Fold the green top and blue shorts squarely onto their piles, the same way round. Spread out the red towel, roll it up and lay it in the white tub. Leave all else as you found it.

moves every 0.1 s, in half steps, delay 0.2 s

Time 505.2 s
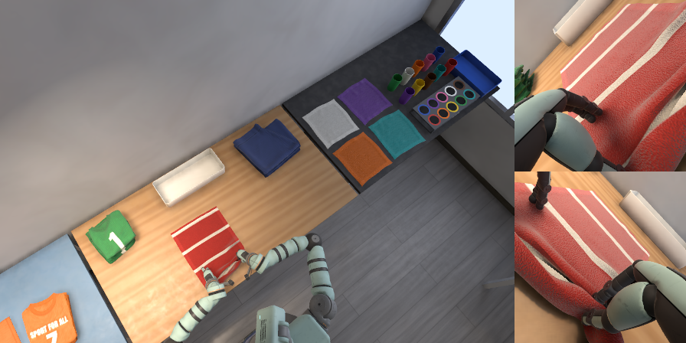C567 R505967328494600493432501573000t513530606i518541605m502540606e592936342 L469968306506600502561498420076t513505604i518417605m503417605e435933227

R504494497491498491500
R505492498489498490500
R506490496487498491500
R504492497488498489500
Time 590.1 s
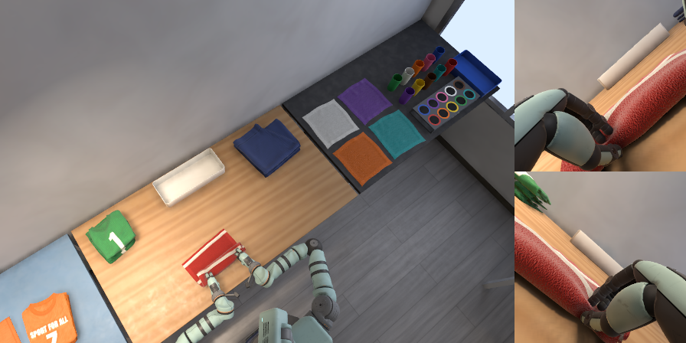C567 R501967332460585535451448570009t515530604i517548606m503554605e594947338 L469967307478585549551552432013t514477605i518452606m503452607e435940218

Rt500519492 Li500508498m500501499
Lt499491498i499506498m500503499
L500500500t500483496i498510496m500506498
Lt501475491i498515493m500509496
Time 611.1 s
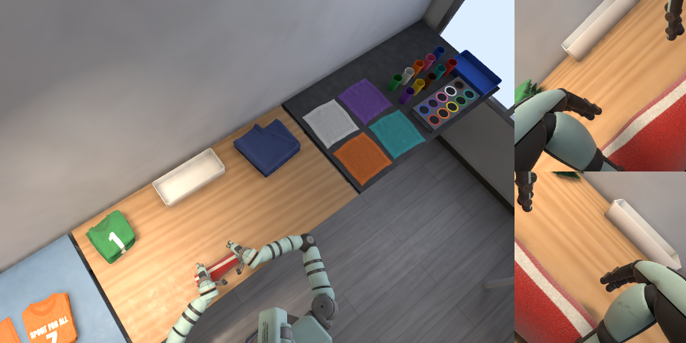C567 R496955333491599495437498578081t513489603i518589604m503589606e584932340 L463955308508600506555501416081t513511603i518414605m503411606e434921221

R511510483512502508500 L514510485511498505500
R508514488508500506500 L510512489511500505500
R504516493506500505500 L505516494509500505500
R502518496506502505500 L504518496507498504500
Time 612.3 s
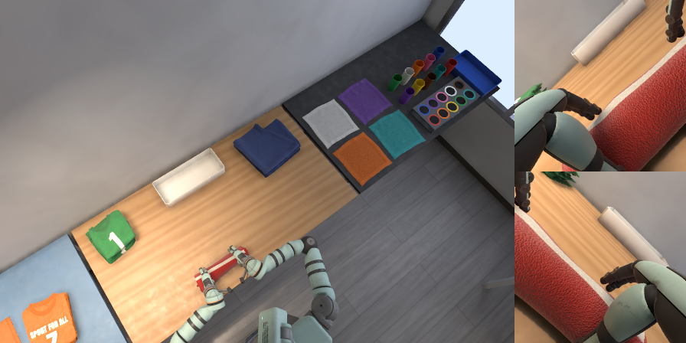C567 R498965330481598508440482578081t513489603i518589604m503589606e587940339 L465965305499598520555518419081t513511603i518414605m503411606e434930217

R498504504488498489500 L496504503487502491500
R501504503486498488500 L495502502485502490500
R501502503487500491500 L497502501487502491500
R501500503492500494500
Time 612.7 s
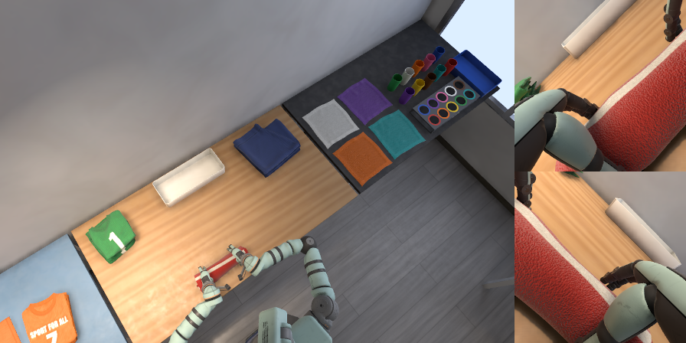C567 R497967331487599501438491578081t513489603i518589604m503589606e586940339 L464968307504599512555508417081t513511603i518414605m503411606e434929219

L503498499498500499500
R501496498
L501496498
Rt500503501i500493501m500498499 Lt500497501i500501500m500502500
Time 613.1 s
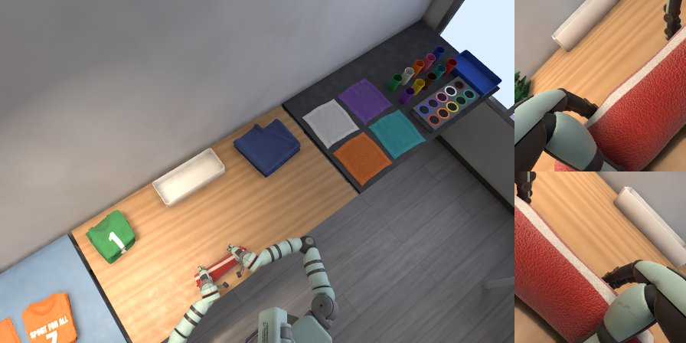C567 R497968331493600494437500578081t513489603i518589604m503589606e585939339 L464968307508600506555500416081t513511603i518414605m503411606e434929220

Rt500509501i500487501m500492499 Lt500492501i500506500m500508500
Rt500512501i500485501m500489500 Lt500489501i500509500m500511500
Rt500512500i500487500m500488500 Lt500488501m500511500
Rt500512500i500487500m500488500 Lt500488500i500508499m500511500
Rt500513500i500488500m500488500 Lt500489500i500510500m500512500
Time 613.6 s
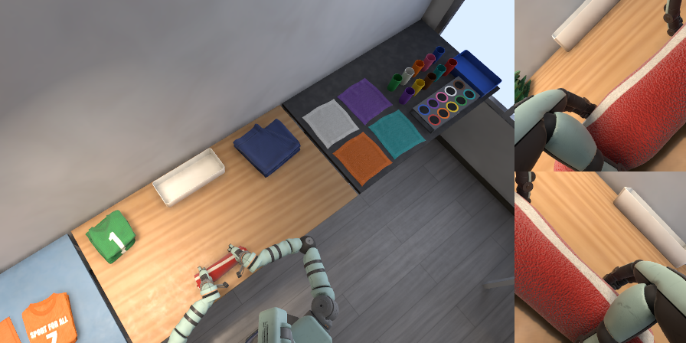C567 R497968331492600495437500578070t513497604i518577605m503582605e585939339 L464968307508600506555500416072t513504605i518421606m503418606e434929220

Rt500513500i500495500m500488500 Lt500489500i500511500m500512500
Rt500506500m500496500 Lt500494500i500507500m500508500
Rt500506500i500495500m500499500 Lt500494499m500502499
Rt500511498i500490498m500498499 Lt500487498i500507499m500504499
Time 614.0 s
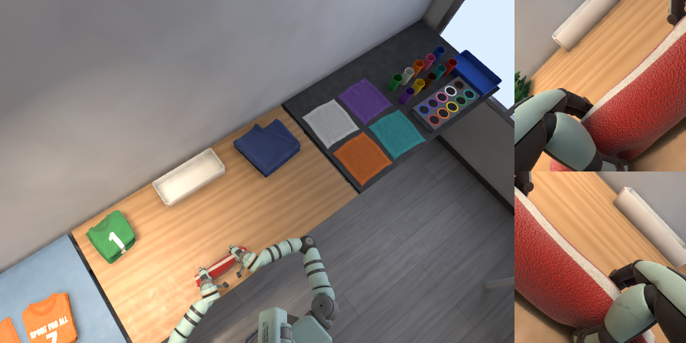C567 R497968331492600495437500578042t513511604i518564605m503567605e585939339 L464968307508600506555500416047t513491605i518432606m503432606e434929220

Rt501516497i499487498m500495499 Lt501482497i500510498m500506499
Rt501515497i499489498m500493499 Lt501484497i500510498m500507499
Rt501511497i500491498m500494499 Lt501488497i500509498m500507499
Rt500505499i500495499 Lt500495499i500505499
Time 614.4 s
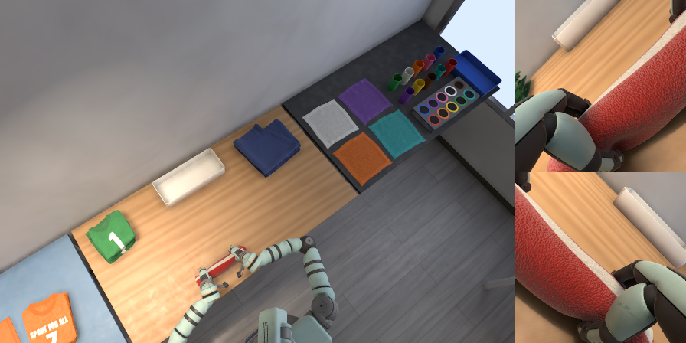C567 R497968331492600495437499578028t513520603i518556604m503564605e585939339 L464968307508600506555500416029t513480603i518440605m503437605e434928220

Rt500501501i500497500m500497500 Lt499499500i500503500m500503500
Rt499499501i500498500m500498500 Lt499501501i500501501
Rt499499501i500498500 Lt499501501
Rt499500500m500499500 Lt499501501i500501500
Rt499499500 Lm500502500
Ri500499500
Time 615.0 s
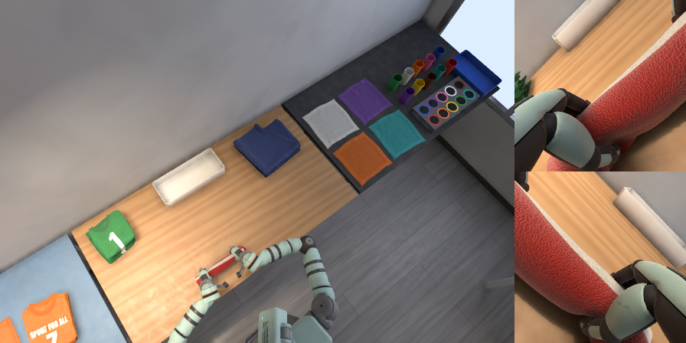C567 R497968331492600495437500578022t513522604i518554605m503560605e585939339 L464968307508600506555500416023t513478604i518444605m503442605e434928220

Lt500499500
Rt500500501
Ri500499500 Lt499500500
Li500500501
hold
hold
Lt500499500i500501499
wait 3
R501492498t500501499m500499500 L501494498i500501500m500501500
R502488496499500502500i500501500 L501490498
R502488496i500503500 L503488499t499500500i500499500m500500501
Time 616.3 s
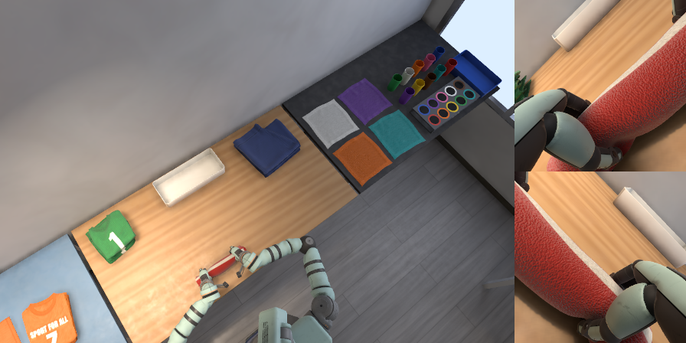C567 R497968331492600495437499578025t513519605i518554605m503560605e585939339 L464968307508600506555500416024t513479605i518443605m503442605e434928220

R504486497i500504500 L503486499t500501500m500499500
R503478499i500504500 L501478498i500498500
R501472498 L501470498
R501468498i500501500 L501466498
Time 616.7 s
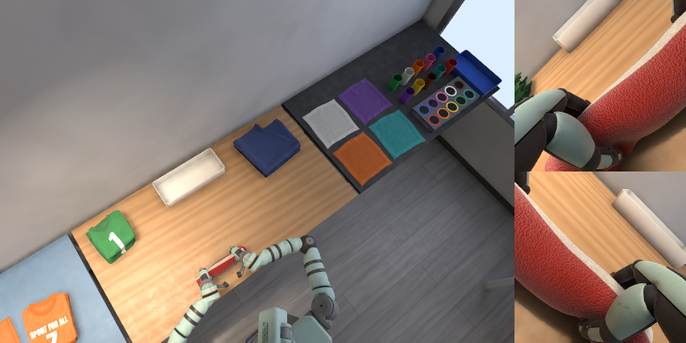C567 R497966331492599494437499578026t513520604i518557605m503559605e585937340 L464966307508599506555500416026t513480605i518442605m503442605e434927220

R501464498 L500464500
R499456502m500501500 L498458504
R496448507t500505499i500497499m500499500 L496450507t500499499i500501500
R496446507t500509499i500494499m500498500 L496446507
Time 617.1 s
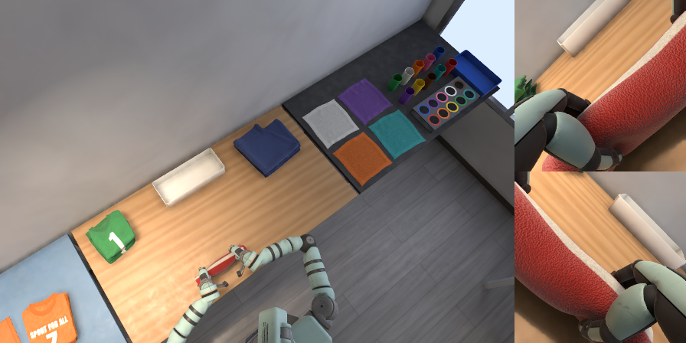C567 R497960331492599494437499578027t513520604i518559605m503559605e585933340 L464960307508599506555500416027t513481605i518441605m503441605e434924221

R494448508t501510498i500493499m500497500e487482500 L494448508
R487454518m500497499 L487454518t500499500
R479462528500498500500t500504499 L480462526
R478466531t500501500i500499500m500498500 L478464529500498500500t500495500i500503500m500502500
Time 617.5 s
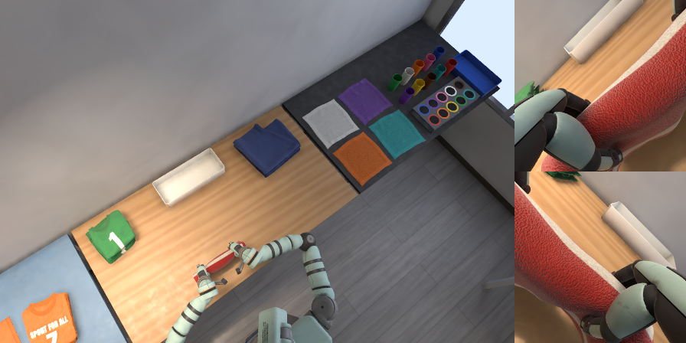C567 R496949333492599494437499578019t513525603i518555605m503558605e583927340 L462949309508600506555500416027t513481604i518441605m503441605e435918222

R478464531t500499500m500499500 L478464531t500491498i500506498m500503499
R479464532 L478464531t500490498i500507498m500504499
R477466533t499499500i500499500 L478466531t500494499i500504499
R470472541i499500500 L471470539t500498500i500501500m500502500
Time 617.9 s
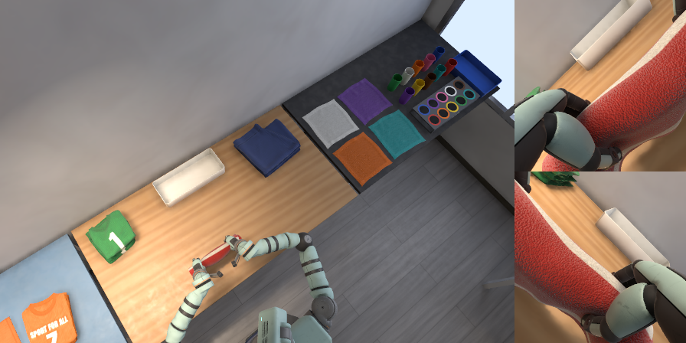C567 R491942340492599493437500577018t513525603i518555605m503557605e578924339 L457942316509599505555500417023t513478604i518443605m503442605e437915227

R464476549502498501500 L465478547502498501500t500499500m500501500
R462480553 L463482551t500499500i500501500
R463482551t500500501i501500500 L464480549t500499500m500501500
R472486537 L472486537t499500500i500501500
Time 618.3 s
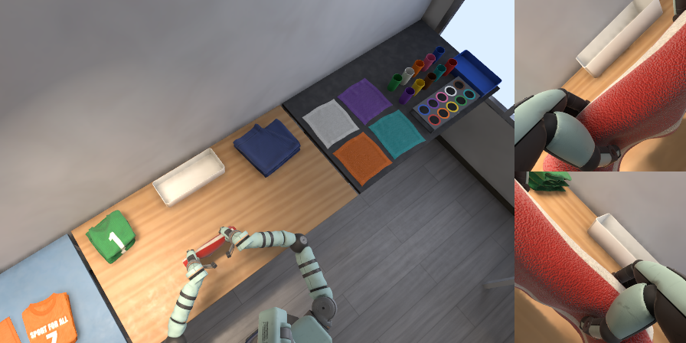C567 R484936350492599493436500577020t513523604i517556605m503556605e571921337 L451936325509599505556499417020t513477604i518445605m503444605e441913233

R483492525 L482490527
R486494520m500500501 L485494521i500501500
R488494519 L487496518t500499500
R493496510 L495496511
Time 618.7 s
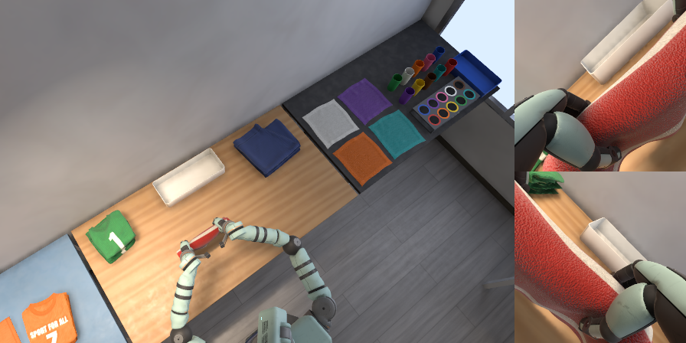C567 R477933359492599493436500577022t513522605i518556605m503556605e564919334 L444934334509599505556500417022t513478604i518444605m503443605e446912241

R499496502m500499500 Lt500499500
hold
Ri500499500
Lt500499500
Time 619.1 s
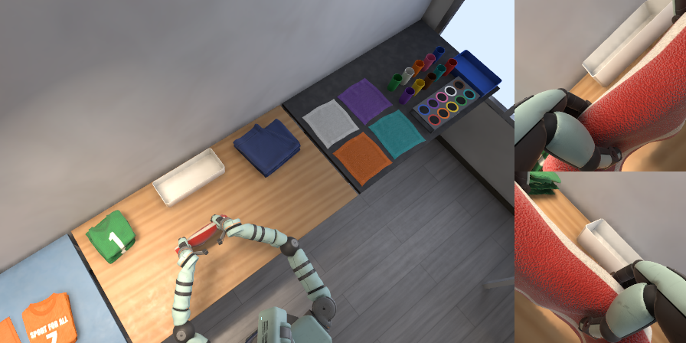C567 R475933362492600494436500577022t513522605i518556605m503557606e561918333 L442934337508599506556500417023t512479605i518444605m503444605e448912243

hold
hold
hold
L502496496
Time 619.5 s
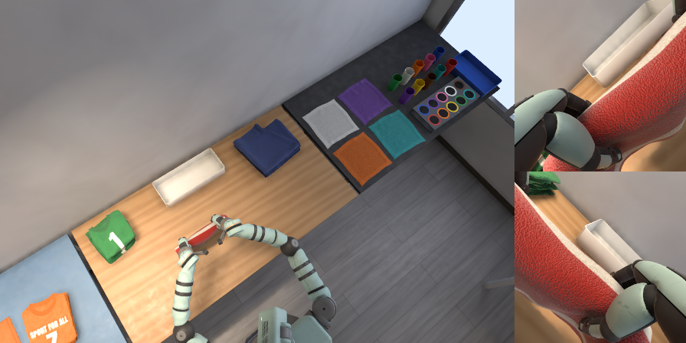C567 R475933362492600494436499577022t513522605i518556605m503557606e562918333 L442933337508599506556500417023t512479605i518444605m503444605e448912243

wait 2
B502499500
B508497500
B516494500
B524490500
B531487500
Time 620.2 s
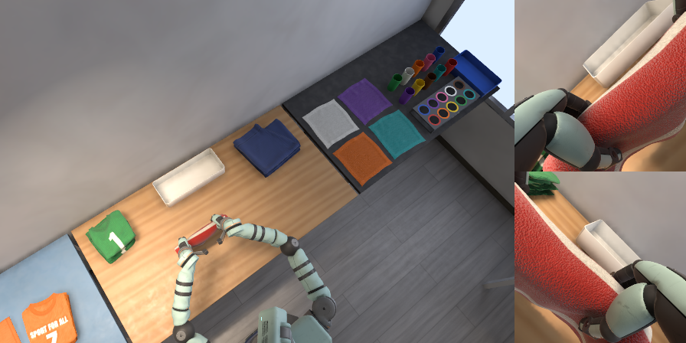C567 R475932363492600494436499577022t513522605i518556605m503557606e561918334 L442933338508599506556501417023t512479605i518444605m503444605e447912245

R503500504 B537484500
B542482500
B547480500
B551479499
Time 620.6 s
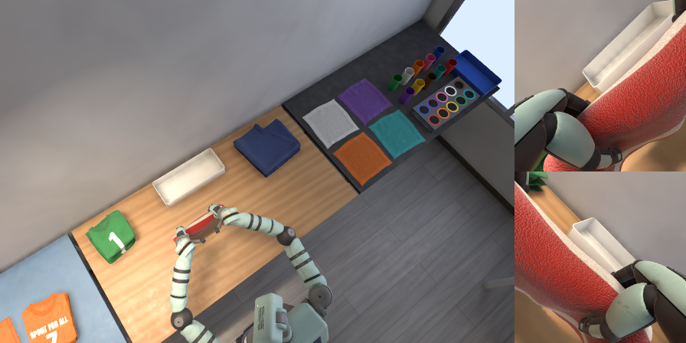C567 R470933377492600494436499577022t513522605i518556605m503557606e557918348 L438934352508599506556500417023t512479605i518444605m503444605e444912259

B554478499
B555477500
B555477500
B554478500
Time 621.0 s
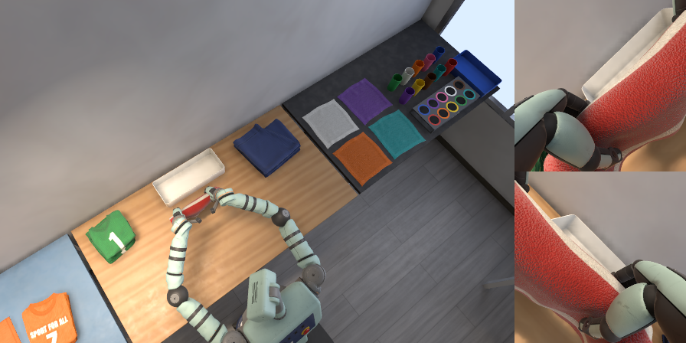C567 R465933400492600494436499577022t513522605i518556605m503557606e551918371 L432933376508599506556500417023t512479605i518444605m503444605e438912282

B552479500
B548480500
B544481499
B539483499
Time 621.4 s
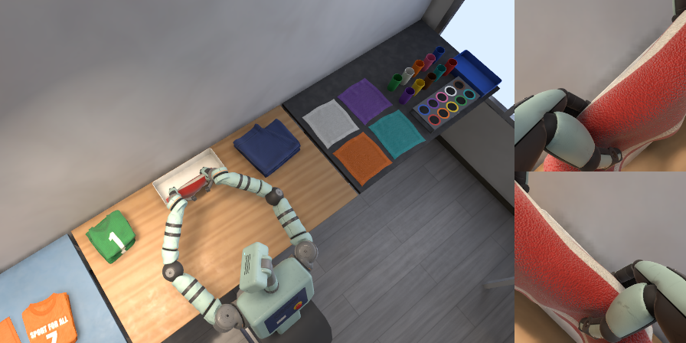C567 R458933426492599494436499577022t513522605i518556605m503557606e545918396 L425933401508600506556500417023t512479605i518444605m503444605e431912307

B533486500
B526489500
B519492500
B511496500
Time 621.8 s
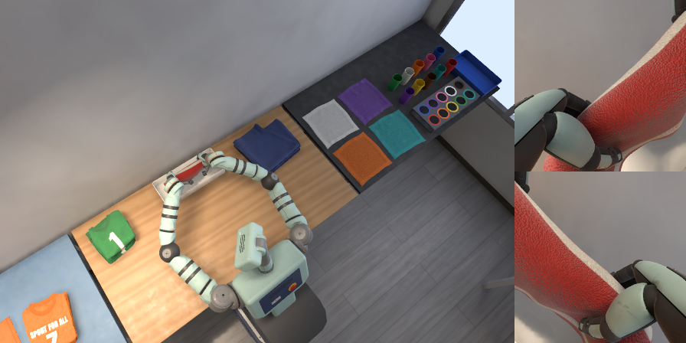C567 R453934445492599494436499577022t513522605i518556605m503557606e540918415 L420934420508600506556500417023t512479605i518444605m503444605e426912325

hold
hold
hold
hold
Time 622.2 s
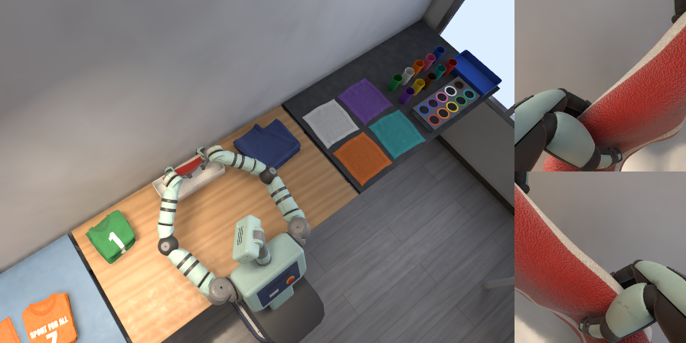C567 R452933450492599494436499577022t513522605i518556605m503557606e539918421 L419934426508600506556500417023t512479605i518444605m503444605e424912331

hold
hold
hold
hold
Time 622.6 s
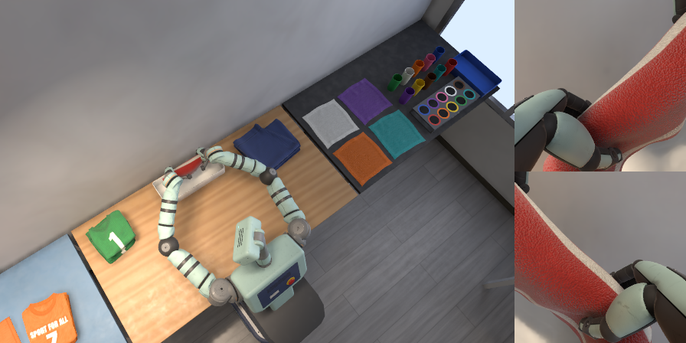C567 R452933450492599494436499577022t513522605i518556605m503557606e538918420 L419934425508599506556500417023t512479605i518444605m503444605e424912331

hold
hold
R499510502504500504500 L499510502505498503500
R495522506510500507500 L496522504510498507500
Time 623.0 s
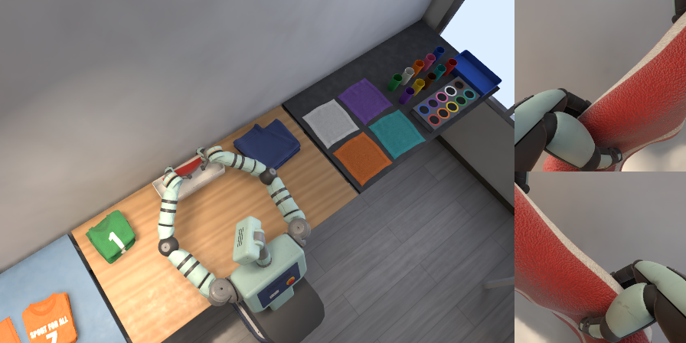C567 R452933450492599494436499577022t513522605i518556605m503557606e538918420 L419933425508599506556500417023t512479605i518444605m503444605e424912331

R494528508511500510500 L493526505513498509500
R492526507511500510500 L492526507513498509500
R492526507511500510500 L495526506512498508500
R492528507512500511500 L495526506512498508500
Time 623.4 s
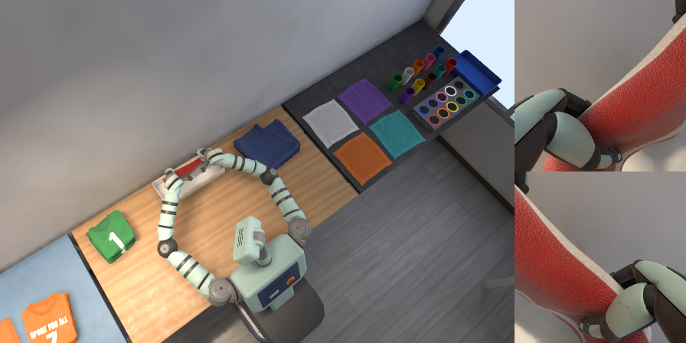C567 R450938451487599500436492577022t513522605i518556605m503557606e540922422 L417938426504599512557508418023t512479605i518444605m503444605e422916329

R494532508512502511500 L495530506513498509500
R496536507512502511500 L494536508515498510500
R495538506512502511500 L494538508515498510500
R495538506512502511500 L495538506513498509500
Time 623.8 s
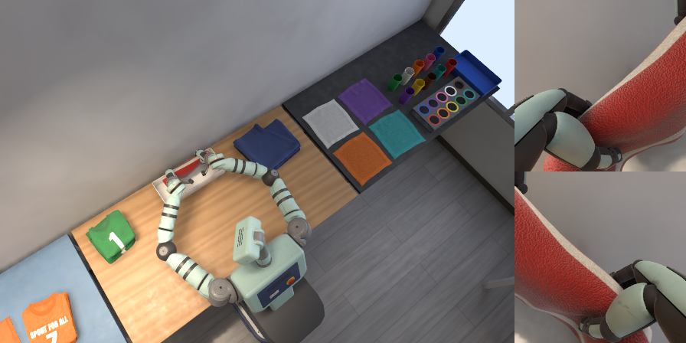C567 R448945454480598508438480576022t513522605i518556605m503557606e543928422 L415945429497598521557519420023t512479605i518444605m503444605e421921327

R498528504 L496528503
R502516501 L500518500
R503512499 L504512497502500501500
R502514496 L502512496
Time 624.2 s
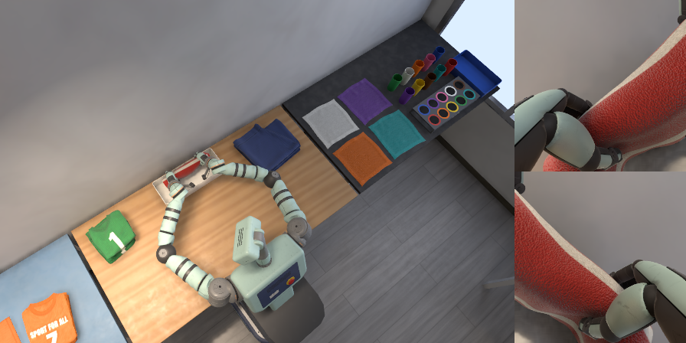C567 R446953456473595516440470575022t513522605i518556605m503557606e545935423 L414953431491595530557529423023t512479605i518444605m503444605e420928326

R504514493498500499500 L503514495496500498500
R506512492496498496500 L506514492496500496500
R509512491494498495500 L509512491494500495500
R507512490494500495500 L507510490493502496500
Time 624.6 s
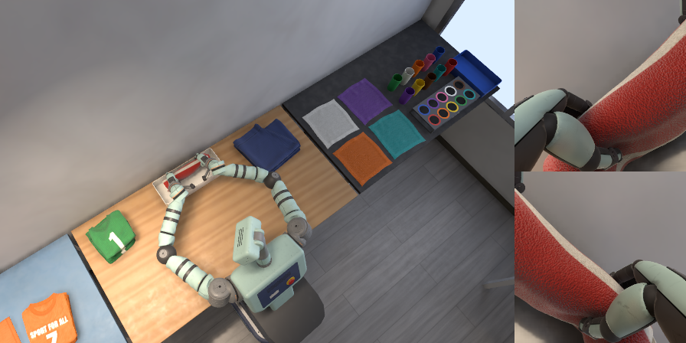C567 R446957455474595515440472575022t513522605i518556605m503557606e545937422 L414957430492595529557528423023t512479605i518444605m503444605e420930325

R507510490494500495500 L507510490493502496500
R507508490494498495500 L507508490492500494500
R507506490492498494500 L509506491492500494500
R509506491492500494500 L509506491492502494500
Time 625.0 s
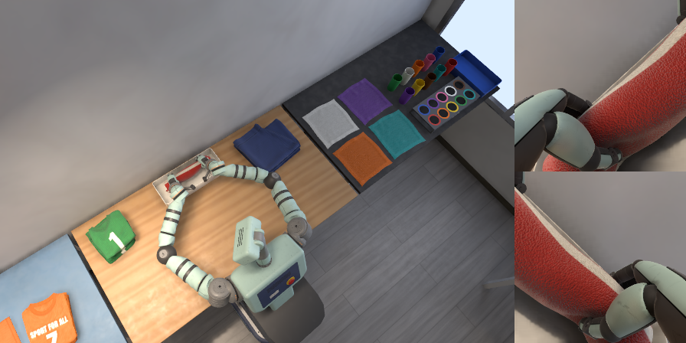C567 R448960454478597511439477575021t513522605i518556605m503557606e545938422 L415960429495597525557523421023t512480605i518444605m503444605e420931325

R507506490492500494500 L507508490492502494500
R507508490493498492500t500502500 L507508490489500495500
R507506490491498491500 L507504490489500495500
R509504491490500493500m500499500 L509502491490502493500
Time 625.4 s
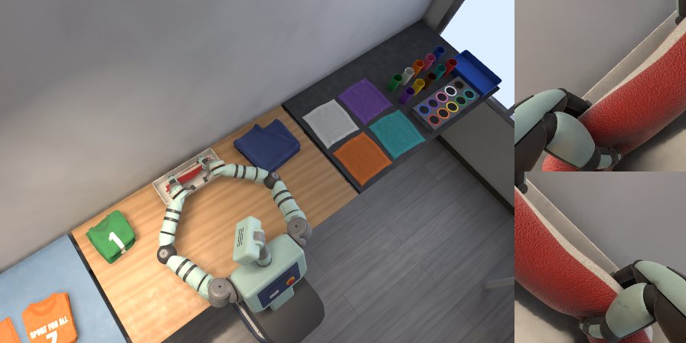C567 R449963452482598505437485576021t513522605i518556605m503557606e545938422 L417963427500598519557515420023t512480605i518444605m503444605e420931326

R509502491490500493500i500498500 L507502490490502493500
R509502491491498491500m500498500 L507504490490502493500
R507502490491498491500 L507504490490502493500
R507502490490498493500t500502499 L507502490490500493500
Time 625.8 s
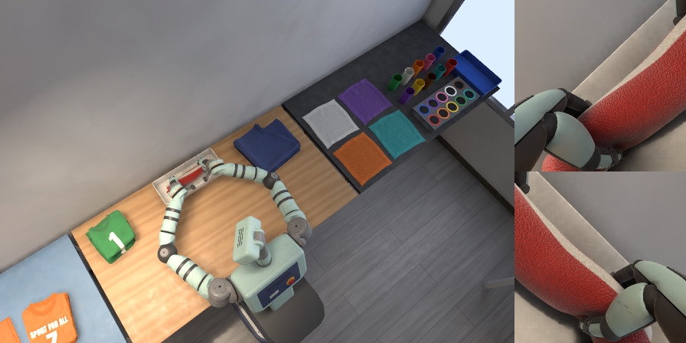C567 R451965450488599498436494576020t513523605i518556605m503556606e544937422 L418965425505599511557506418023t512480605i518444605m503444605e421930327

R505500494 L504500493493500496500
R502498496498500499500
hold
hold
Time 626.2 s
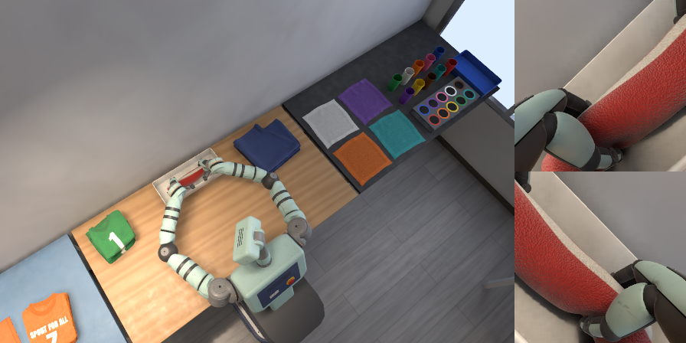C567 R452966449494599492435502576019t513524604i518555606m503555606e543937421 L419966424509599504557498418023t512480605i518444605m503444605e421930328

hold
R503498499t499498500i500502500m500502500 L503498499t500501500i500497501m500497501
Rt499487502i500513502m500513501 Lt500511501i500487502m500487502
R502498501t500476501i500524501m500521501 L501498498t500521500i500477501m500480501
Rt500476499i500524499m500524499 L501500498501500498500t500522499i500478499m500478499
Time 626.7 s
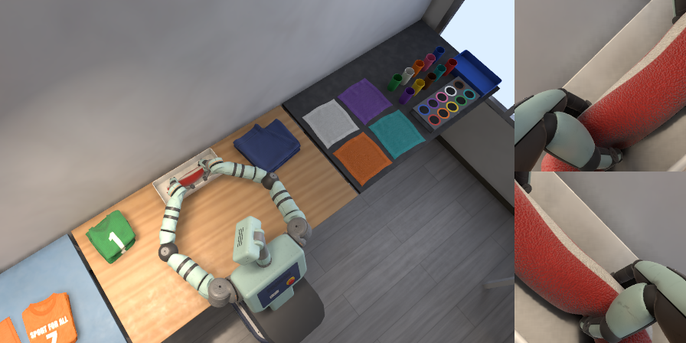C567 R452966449494599492435502576021t513522604i518556606m503556606e543937421 L419966424509600504557498418026t512480605i518442606m503442606e421930328

R501498498501502498500m500517498 Le504496506
Rt500492499m500512498 L501498498
R500498500500500500500m500507499 L500496500
Rm500503500
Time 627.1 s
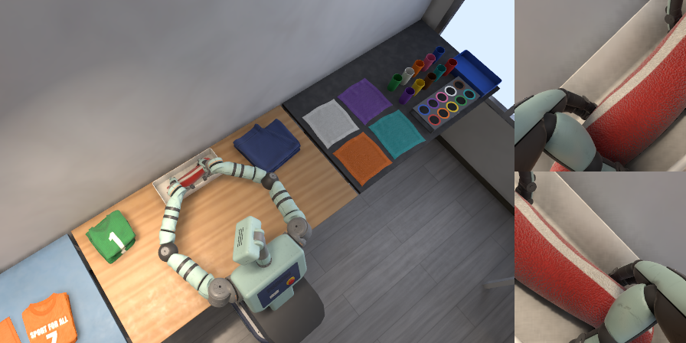C567 R452967449494600492435502576072t513497604i518582605m503582605e542936421 L419967424510599504557497418072t512503604i518418605m503418605e421929328

R502496501m500499500 L500496500
R502496501 L500496500
R500496500m500498500 L500496500
R500496500 L500496500
